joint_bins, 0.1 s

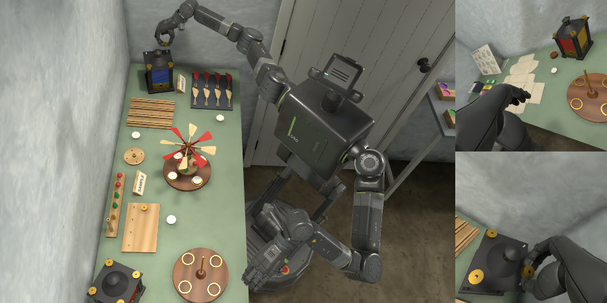R joints 110 124 -89 59 85 -64 -21, 43 -854 233, 1 1 -100, 69 -73 0, 17, tips 15 32 124, 24 63 125, 6 63 125, -10 43 56, -22 42 51. L joints 55 39 -37 116 43 -103 45, 483 203 287, 0 0 -100, -100 0 0, 96, tips 15 12 123, 21 -106 124, 4 -106 125, -13 -107 122, -28 -104 102. Torso joints 362. Base. Camera 939 374 1521, -45 -37 -81, -74 67 10

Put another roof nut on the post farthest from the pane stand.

132 128 123 124 129 131 123 6 128 128 128 128 128 128 128 128 128 128 128 128 128 128 128 128 128 128 128 128 128 128 255 128 128 128 128 128 128 128 128 128 128 128 128 128 128 128 128 128 128 128
